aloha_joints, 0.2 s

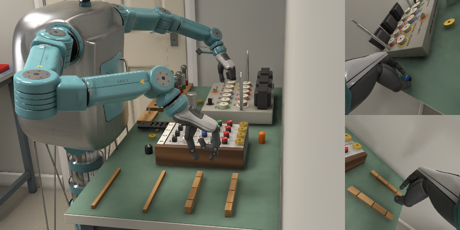R joints 79 75 -81 121 52 -61 55, 484 -332 133, 0 0 -100, 100 -1 0, 12, tips 15 28 124, 15 66 125, 6 44 75. L joints 72 73 -95 42 149 -61 -94, 435 609 26, 0 0 -100, -76 64 0, 15, tips 15 -26 125, 16 -67 125, 6 -44 74. Torso joints 305. Base. Camera 664 -1356 643, -23 91 -36, 97 22 -6
[1.253, 1.268, -1.662, 0.729, 2.608, -1.068, -1.643, 0.16, 0.015, -0.026, 0.125, 0.016, -0.067, 0.125, 0.006, -0.044, 0.074, 1.382, 1.316, -1.414, 2.113, 0.906, -1.062, 0.962, 0.13, 0.015, 0.028, 0.124, 0.015, 0.066, 0.125, 0.006, 0.044, 0.075, 0.305, 0.000, 0.000, 0.000]

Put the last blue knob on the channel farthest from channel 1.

[1.236, 1.263, -1.655, 0.720, 2.624, -1.064, -1.659, 0.15, 0.015, -0.026, 0.124, 0.015, -0.068, 0.125, 0.006, -0.044, 0.074, 1.382, 1.316, -1.414, 2.113, 0.906, -1.062, 0.962, 0.12, 0.015, 0.028, 0.124, 0.015, 0.066, 0.125, 0.006, 0.044, 0.075, 0.305, 0.000, 0.000, 0.000]
